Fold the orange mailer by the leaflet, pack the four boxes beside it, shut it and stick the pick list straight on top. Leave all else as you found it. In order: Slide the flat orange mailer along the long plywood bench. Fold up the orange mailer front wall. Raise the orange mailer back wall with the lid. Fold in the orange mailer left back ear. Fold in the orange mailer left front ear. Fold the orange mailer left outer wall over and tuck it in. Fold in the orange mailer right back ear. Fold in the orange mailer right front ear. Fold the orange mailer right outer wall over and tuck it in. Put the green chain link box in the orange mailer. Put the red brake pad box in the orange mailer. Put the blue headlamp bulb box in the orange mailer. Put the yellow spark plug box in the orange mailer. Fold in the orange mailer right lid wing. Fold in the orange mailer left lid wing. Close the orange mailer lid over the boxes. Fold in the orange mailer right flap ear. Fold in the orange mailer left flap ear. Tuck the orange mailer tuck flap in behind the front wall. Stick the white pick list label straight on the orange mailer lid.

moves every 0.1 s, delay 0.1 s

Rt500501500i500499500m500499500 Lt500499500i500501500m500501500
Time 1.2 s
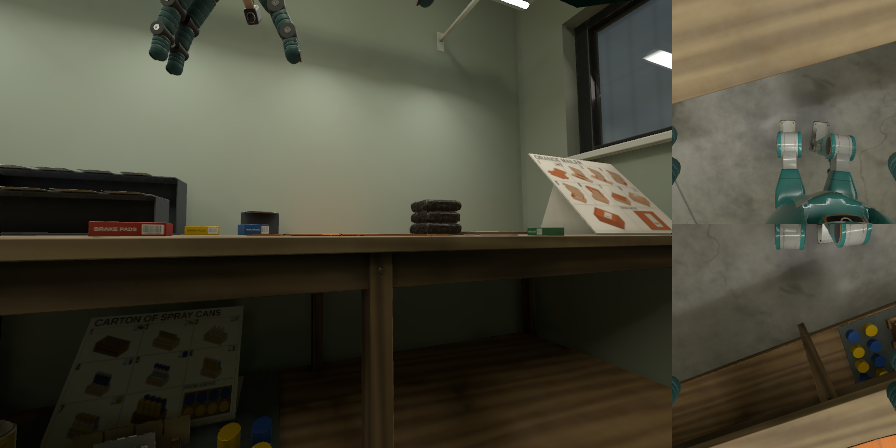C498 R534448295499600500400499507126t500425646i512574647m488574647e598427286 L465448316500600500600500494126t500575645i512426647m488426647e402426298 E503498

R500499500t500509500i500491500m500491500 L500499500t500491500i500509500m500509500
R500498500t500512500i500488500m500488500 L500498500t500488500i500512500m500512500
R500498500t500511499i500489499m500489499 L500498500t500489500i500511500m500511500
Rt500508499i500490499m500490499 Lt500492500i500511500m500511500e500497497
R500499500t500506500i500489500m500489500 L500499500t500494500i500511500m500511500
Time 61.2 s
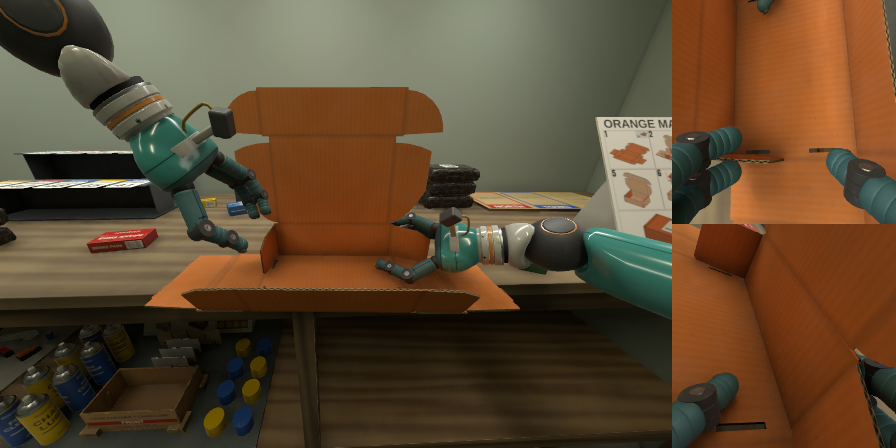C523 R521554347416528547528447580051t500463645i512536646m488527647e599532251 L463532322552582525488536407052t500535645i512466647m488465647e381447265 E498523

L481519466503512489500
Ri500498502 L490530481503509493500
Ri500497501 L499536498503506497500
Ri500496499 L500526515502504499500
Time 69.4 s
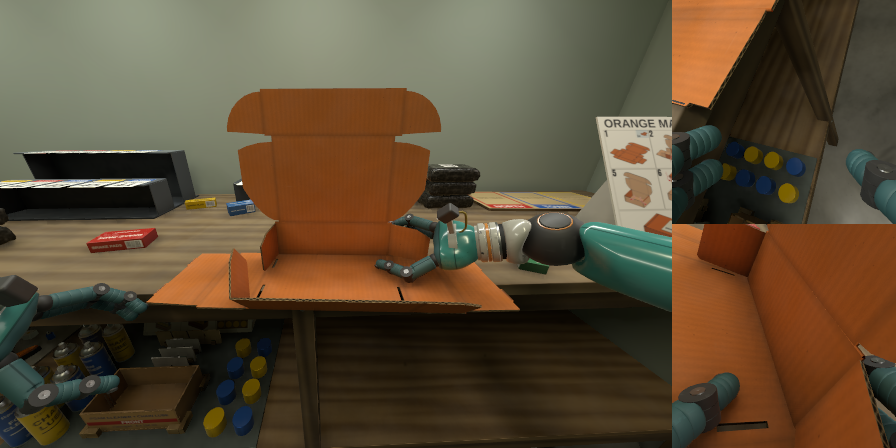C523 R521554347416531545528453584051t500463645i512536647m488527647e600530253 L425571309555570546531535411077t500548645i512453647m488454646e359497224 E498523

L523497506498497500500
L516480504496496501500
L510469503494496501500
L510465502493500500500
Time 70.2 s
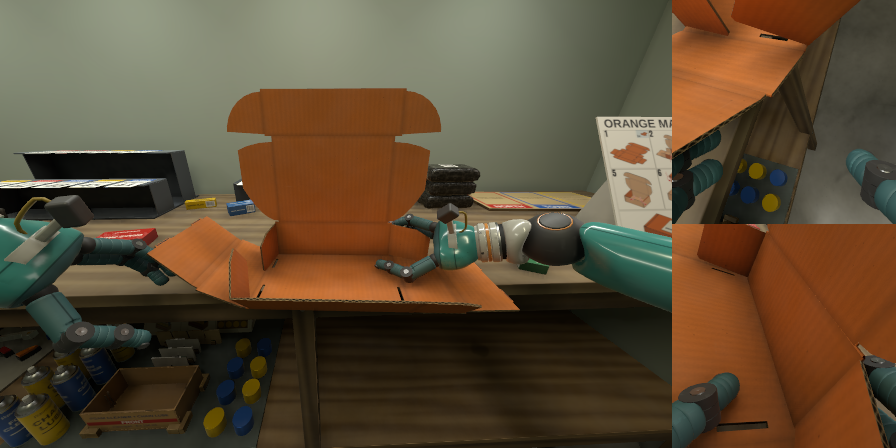C523 R521554347416531545528453584051t500463645i512536647m488527647e600530253 L440548310555577533524523406078t500548645i512453647m488454646e361490235 E498523

L534481503503504508500
L534491503504497509500
L531499504504491509500
L529503505503488509500i500501500
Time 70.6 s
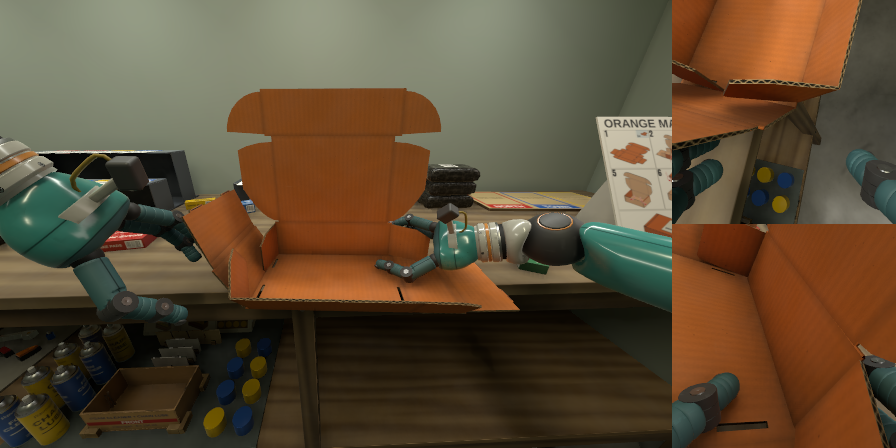C523 R521554347416531545528453584051t500463645i512536647m488527647e600530253 L454543311543582538524530408078t500548645i512453647m488454646e367495247 E498523

L527504506503486508500
L524503509503486508500e531519534
L521501513503487508500e533514533
L516496516506492507500
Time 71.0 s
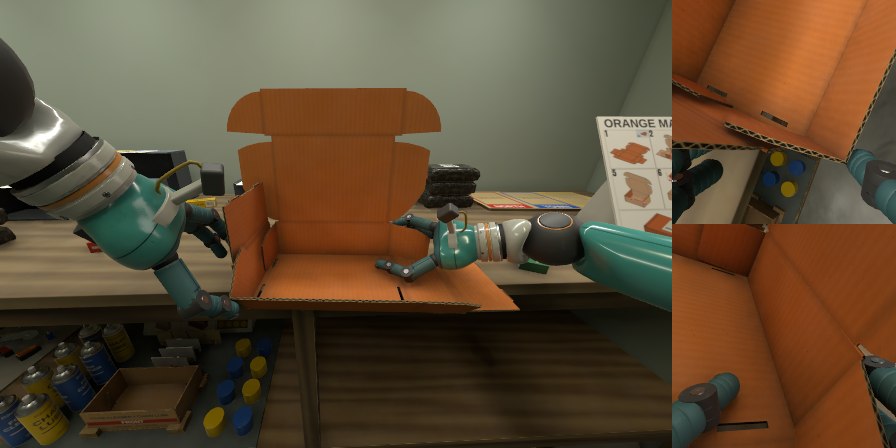C523 R521554347416531545528453584051t500463645i512536647m488527647e600530253 L464543314524584549538538416078t500548645i512453647m488454646e380503261 E498523

L510492517508497505500
L505495512505499503500
hold
Lt500499500
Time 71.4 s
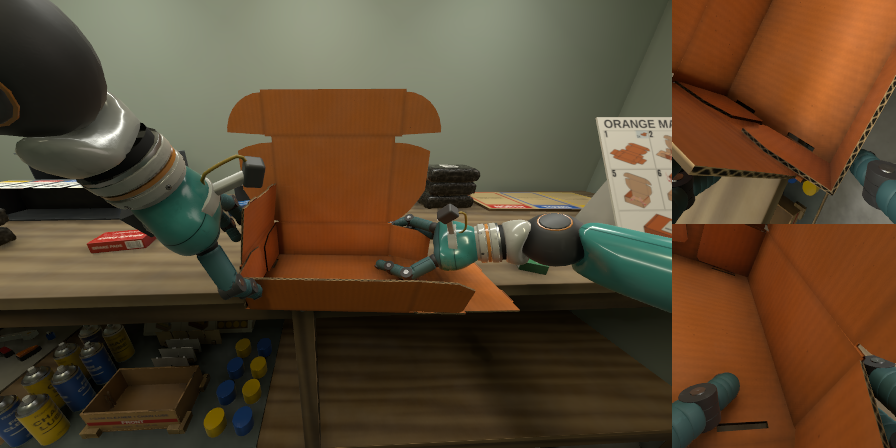C523 R521554347416531545528453584051t500463645i512536647m488527647e600530253 L467541319518581556538547420078t500549645i512453647m488454646e385504265 E498523

L500502502500501500500
Lt500498501
hold
L501501502500502501500
L504496508502507502500t500498500
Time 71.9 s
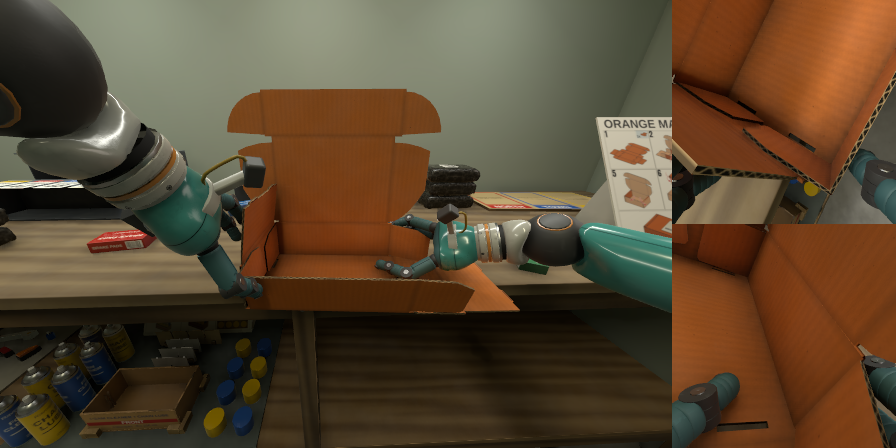C523 R521554347416531545528453584051t500463645i512536647m488527647e600530253 L467541319519581556537547420078t500548646i512453647m488454646e385504265 E498523

L507492513504513503500
L508494512502517503500
L508499509498519503500
L508502507496519504500
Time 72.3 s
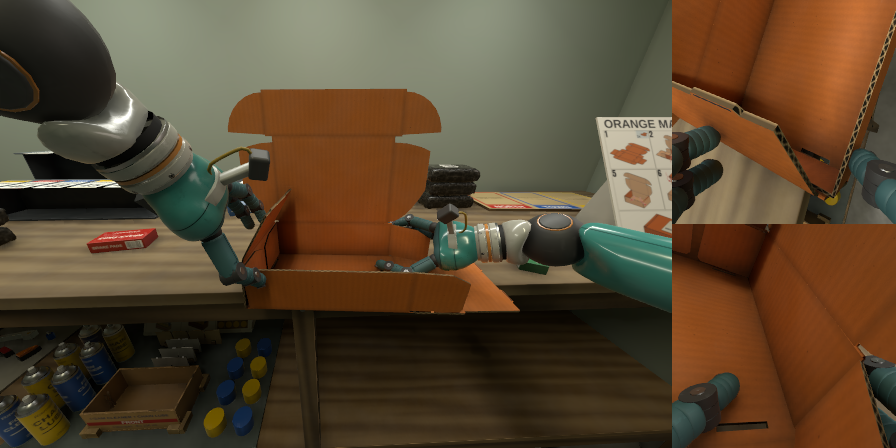C523 R521554348416531545528453583050t500464645i512536647m488527647e600530253 L470538322527580553517550415080t500550646i512452646m488454646e384500267 E498523

L509503506495519504500t500496500
L509504506493518504500
L509505506490517505500
L509506506489515506500t500496500i500502500
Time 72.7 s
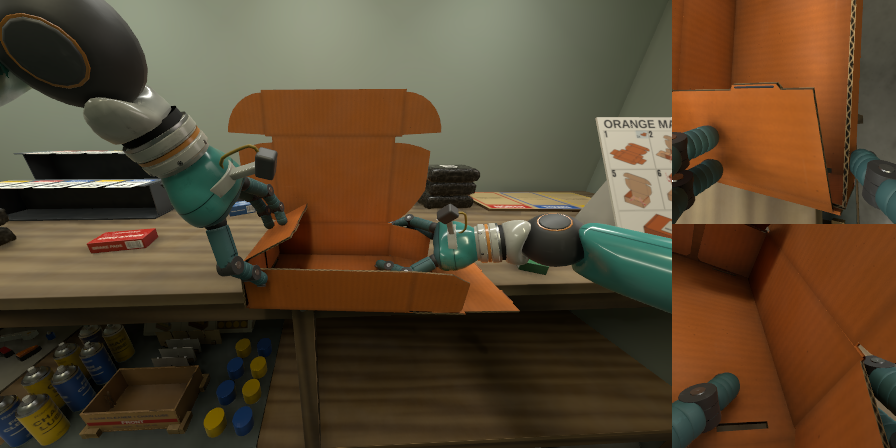C523 R521555348416531546528453583050t500464645i512536647m488527647e600530253 L473539324533587537491542410079t500549646i512452646m488454646e386495271 E498523

L509507506488512508500
L508508505486509510500i500503500
L507510505485507511500t500496499i500501500
L505511504486503512500
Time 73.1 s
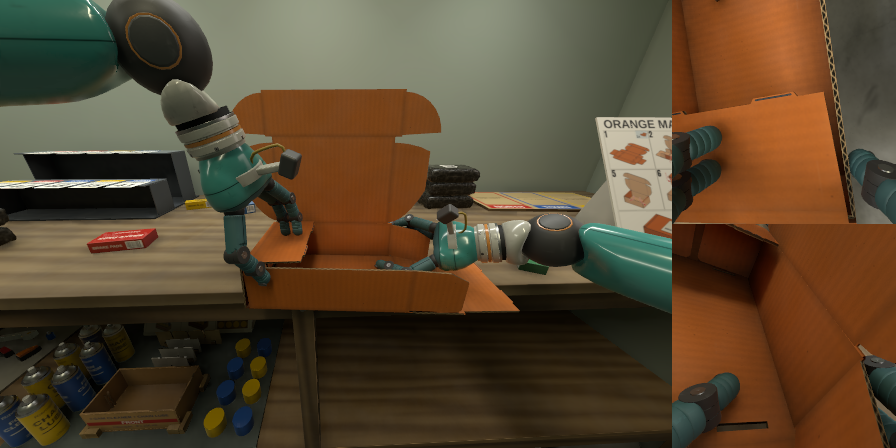C523 R521555348416531546528453583050t500464645i512536647m488527647e600530253 L476542325524596516473522406078t500548645i512454646m488452646e397491280 E498523

L503511504487499513500t500496500i500499500
L501512504488495514500
L499513504490493514500t500498501
L497515503492490513500
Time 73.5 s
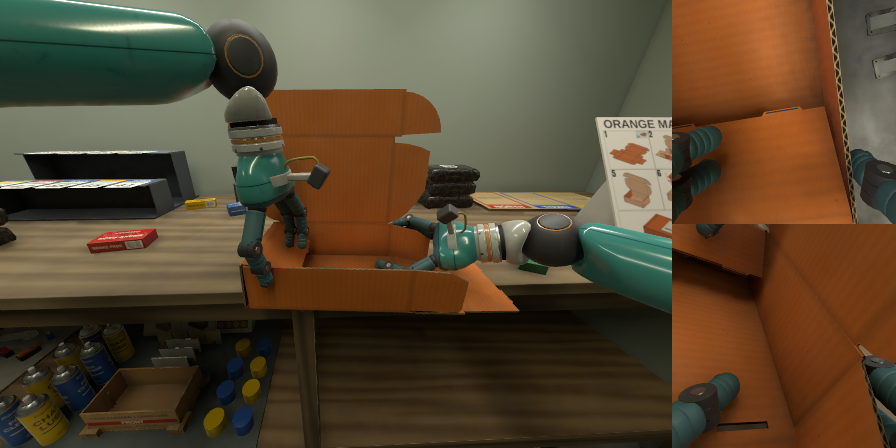C523 R521555348416530546528453583050t500464645i512536647m488527647e600530253 L477545325503600501476502403077t500547645i512453646m488452646e411489287 E498523

L496517503494488511500m500502501
L497518502495491508500e517501505
L499517501496495505500
L498515501498495504500
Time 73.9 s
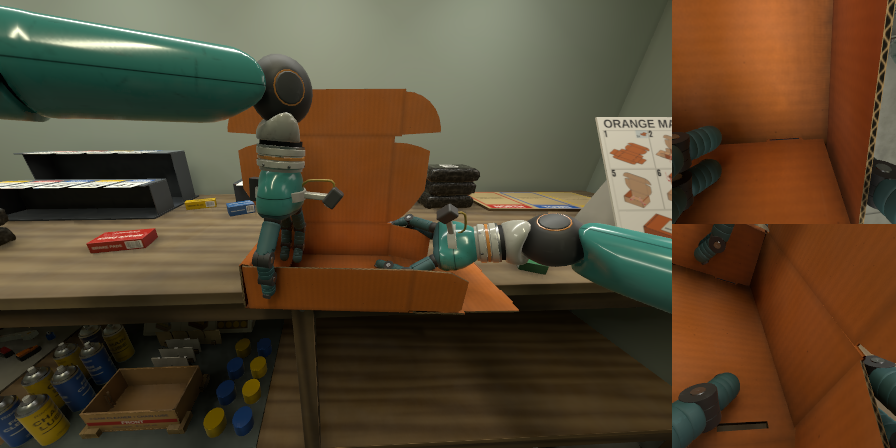C523 R521554347416530545528453583050t500464645i512536647m488527647e600530253 L477551325491599494488493401077t500547646i512453646m488453647e418489289 E498523

L494513502498492503500t500499500
L489508503498488501500
L486503503499486500500
L488500502499490501500t500499500
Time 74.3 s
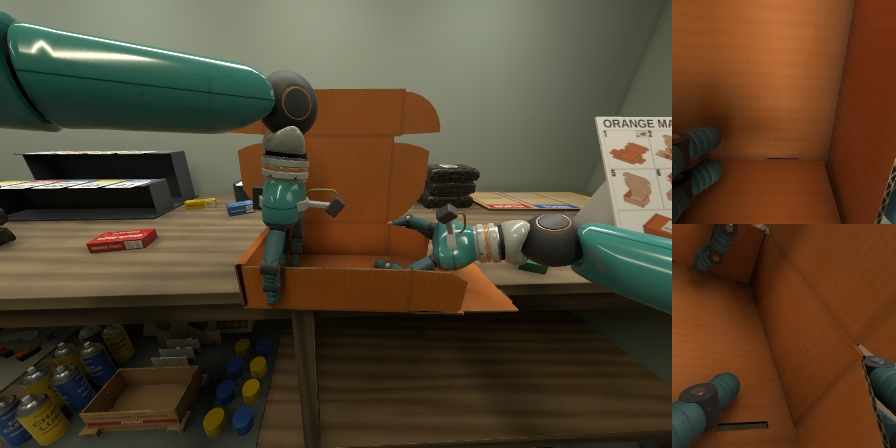C523 R521554347416530545528453584050t500464645i512536647m488527647e599530253 L475553326490599493501493400077t500547646i512453646m488452647e418490289 E498523

Lm500503500
L495501502
Lt500499500
Lt500500499m500504500
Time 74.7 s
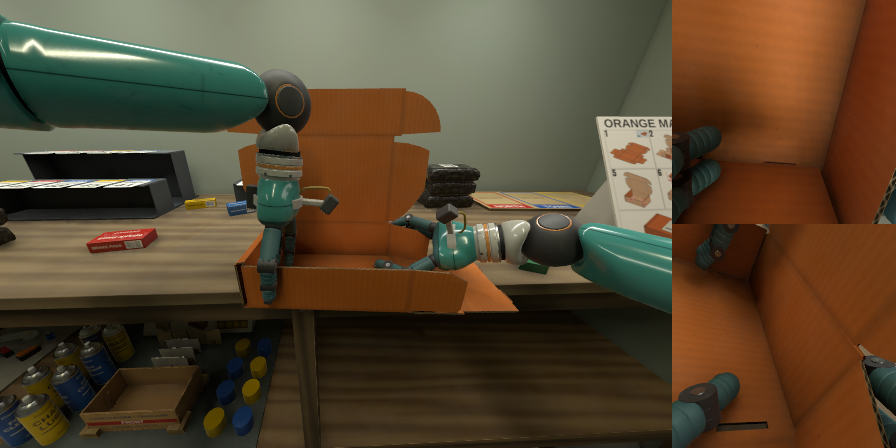C523 R521554347416530546528453583050t500464645i512536647m488527647e599530253 L474552326490599492504492400077t500547646i512453646m488452647e418490288 E498523

L496501501
L496500501
L496499501t500499500
L496499501
L497498501t500500501
